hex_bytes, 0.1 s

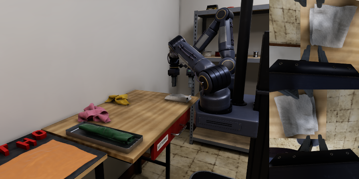R 398 332 1430, -9 98 -15, 50 18 85, 25. L 288 333 1475, -1 100 -8, -51 -7 -86, 23. Base. Camera 1219, -1 24 97, 100 3 0

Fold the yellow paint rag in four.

8177F07EC7F27F87E4C6A7E382E7EB8017F87D5CAB800800800
